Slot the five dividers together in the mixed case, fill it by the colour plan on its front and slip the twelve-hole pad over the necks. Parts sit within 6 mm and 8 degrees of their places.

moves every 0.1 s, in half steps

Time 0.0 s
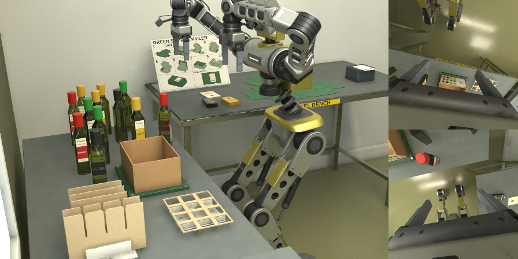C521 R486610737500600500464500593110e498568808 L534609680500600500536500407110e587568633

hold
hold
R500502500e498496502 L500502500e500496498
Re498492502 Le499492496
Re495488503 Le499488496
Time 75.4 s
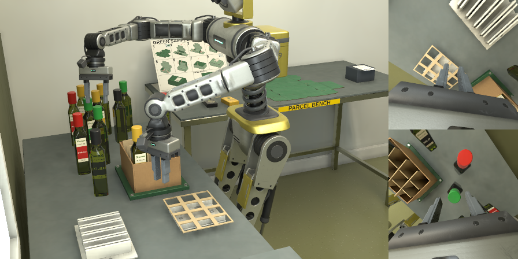C521 R410636670497598479401500515056e446582745 L475659556500600500424500565022e543578553

R500536500
R500546500
R500542500
R498528500
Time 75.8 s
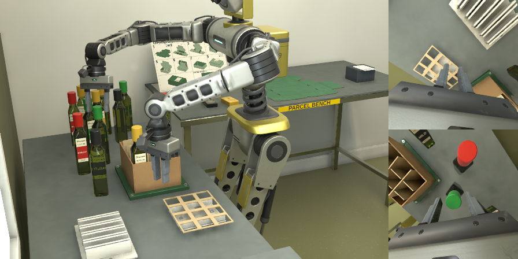C521 R410644670497598479401500515056e446586745 L475659556500600500424500565022e543578553

R500514500
hold
hold
hold
R500500500500500500460
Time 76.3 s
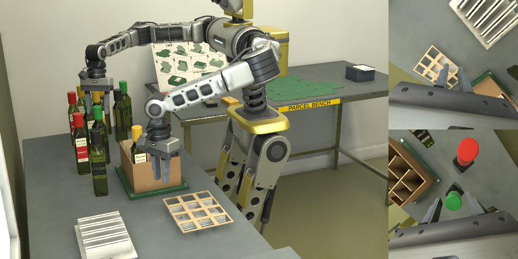C521 R410646670497598479401500515055e446587745 L475659556500600500424500565022e543578553

R500500500500500500460
R500500500500500500460
hold
R500492500
R500482500
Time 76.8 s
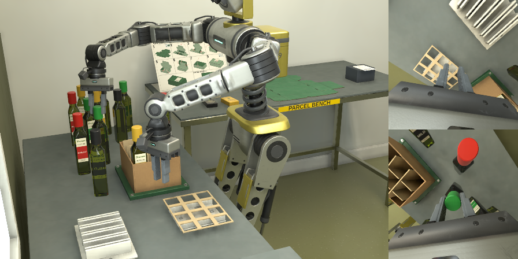C521 R410646670497598480401500515033e446587745 L475659556500600500424500565022e543578553

R503456496500502502500
R507430493
R516410484498502500500e499454494
R530404476500504500500
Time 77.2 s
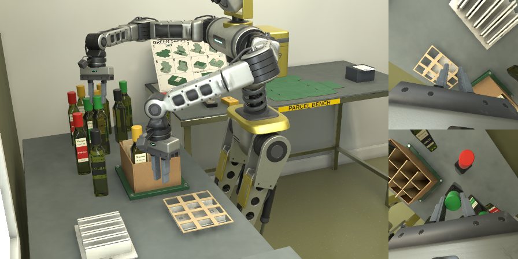C521 R412633668497598480401500517033e446581744 L475658556500600500424500565022e543578553

R541404468500506502500
R546410462500506500500
R551416457498504500500
R558422452498504500500e505456466
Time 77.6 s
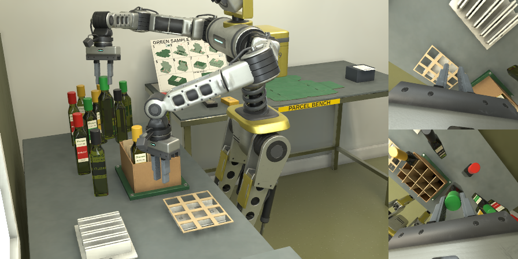C521 R421614661496598480402500520033e446572739 L475659556500600500424500565022e543578553

R563432447500506502500e508454461
R569444442500506500500e507462451
R572458436498504500500e508470447
R575470432498504500500e510474443
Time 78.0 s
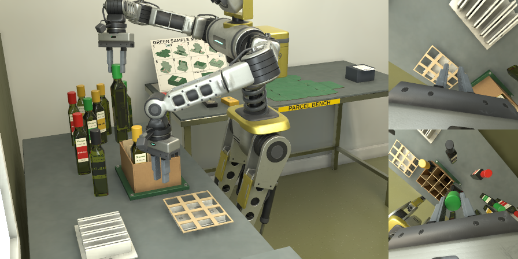C521 R436602648495598480403500524033e447564729 L475659556500600500424500565022e543578553

R577480431500504500500e514476435
R577488429500504500500e516480432
R576492426500504500500e521484428
R572496424500506500500e526486423
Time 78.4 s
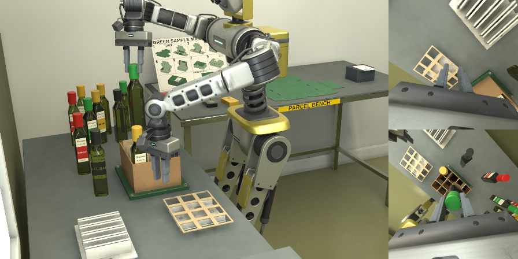C521 R452600633495598480404500527033e451559714 L475658556500600500424500565022e543578553

R564502425500510500500e530490424
R551510427498514502500e531496428
R535516442498512502500e527500443
R517518466500508500500
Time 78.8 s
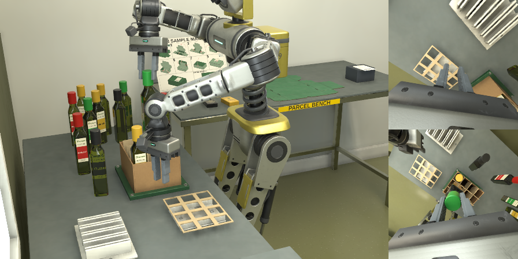C521 R464602617492598480406500535033e457558699 L475659556500600500424500565022e543578553

R506514485500506500500
hold
R500498500500500500500
hold
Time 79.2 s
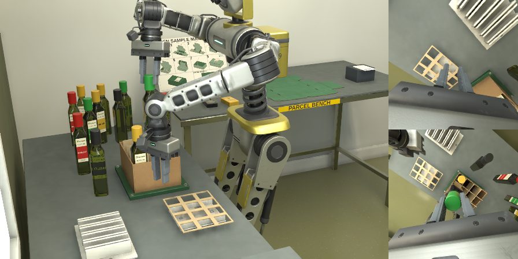C521 R464604615492598481407500538033e458559697 L475659556500600500424500565022e543578553

R500498502
R502504502 Le498494500
R500516500
R500528500498498500500
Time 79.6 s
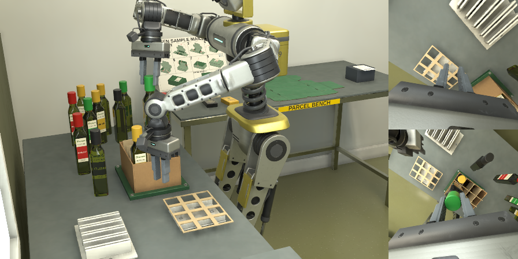C521 R464606615492598481407500538033e457559697 L475658556500600500424500565022e542577553

R500536500
R500536500
R500538502
R500540502
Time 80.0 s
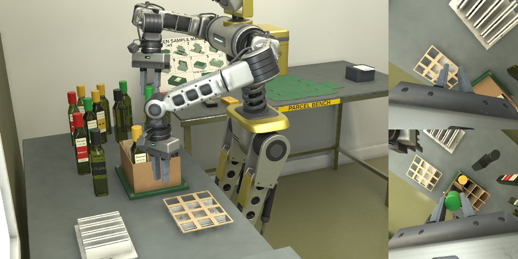C521 R464615615492598480407500537033e456564697 L475659556500600500424500565022e542577553

R500542502
R502548500
R502556500e497522495
R502566500e497528495
